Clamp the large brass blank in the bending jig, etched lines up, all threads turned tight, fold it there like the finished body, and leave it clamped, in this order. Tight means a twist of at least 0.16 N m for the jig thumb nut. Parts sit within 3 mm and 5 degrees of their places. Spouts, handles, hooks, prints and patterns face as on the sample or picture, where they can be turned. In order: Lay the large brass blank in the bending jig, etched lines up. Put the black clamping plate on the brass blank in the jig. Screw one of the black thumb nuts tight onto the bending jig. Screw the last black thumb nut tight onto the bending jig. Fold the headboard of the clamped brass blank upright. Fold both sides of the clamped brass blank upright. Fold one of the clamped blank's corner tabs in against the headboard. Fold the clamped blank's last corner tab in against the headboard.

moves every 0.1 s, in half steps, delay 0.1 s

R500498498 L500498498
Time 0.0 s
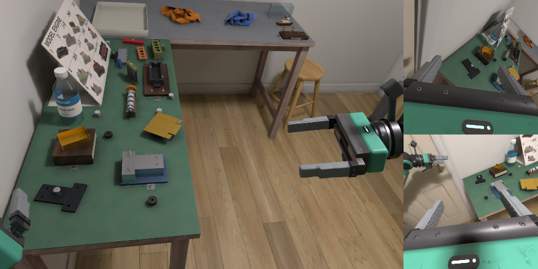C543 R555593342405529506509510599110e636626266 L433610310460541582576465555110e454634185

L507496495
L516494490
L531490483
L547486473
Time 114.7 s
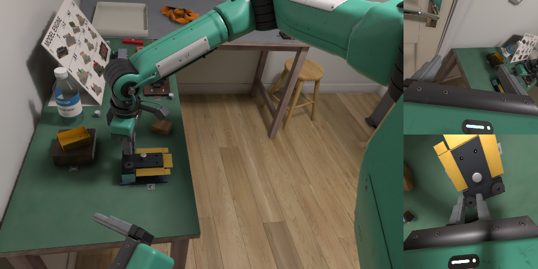C543 R472651387500600500491500400022e550561426 L472603292424541550538465586110e539640198

hold
hold
R500498498
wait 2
R502500498
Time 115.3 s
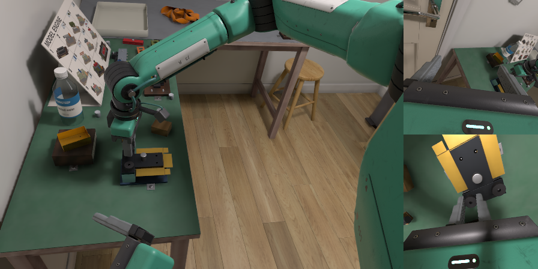C543 R472652387500600500491500400022e549561425 L472603292424541550538465586110e539640198

R502502498
R502502498
R500502498500504498500
R502500498500526500500
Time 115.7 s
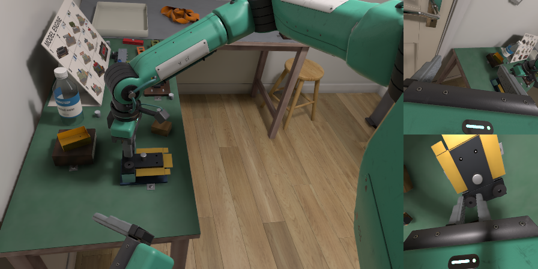C543 R472653387500600500491500400022e549562425 L472603292424541550538465586110e539640198

R502500498500552500500
R502500498500576498500
R502500498500594500500
R502500498500600500500
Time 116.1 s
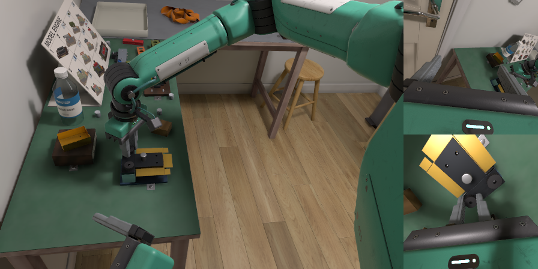C543 R472653387500600500449500414022e550563425 L472603292424541550538465586110e539640198

R502500498500602500500
R502500498498604500500e498506498
R502500498498604500500
R502500498498602500500
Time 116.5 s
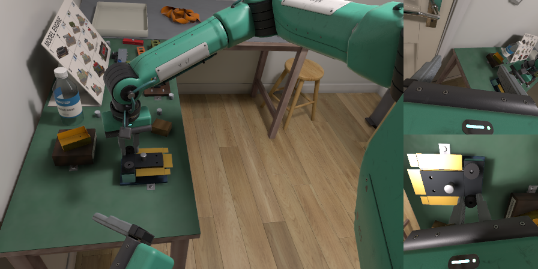C543 R472653387500600500403500475022e550564425 L472603292424541550538465586110e539640198

R502500498498602500500
R502500498498602502500
R502500498500602502500
R502500498500602500500e500508498
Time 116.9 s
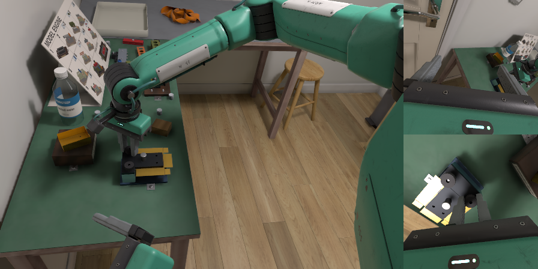C543 R471653387500600500413500549022e551566425 L472603292424541550538465586110e539640197

R504500499500602500500
R504500499500602502500
R504500499500602502500
R504498499500602502500e502508498
